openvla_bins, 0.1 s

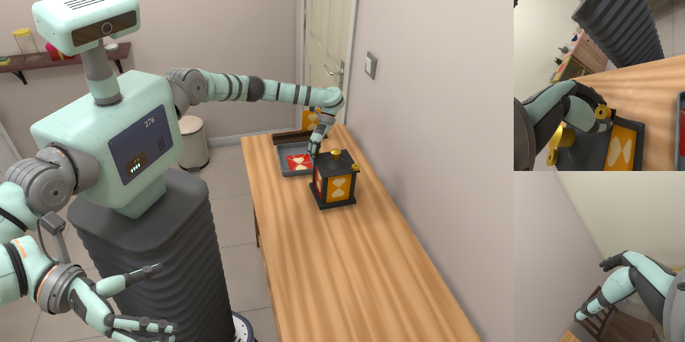R -122 165 484, 91 -6 40, 36 57 -74, 81, tips 13 -10 103, 18 89 104, 3 90 105. L 216 -67 1376, 5 77 64, 52 -57 64, 21, tips 12 -22 104, 20 -56 105, 5 -56 105. Base. Camera 1008, -6 -77 -63

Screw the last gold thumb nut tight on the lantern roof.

128 128 128 128 128 128 255 128 128 128 128 128 128 128 128 128 128 128 128 128 128 128 23 128 133 129 129 125 129 127 126 129 128 128 128
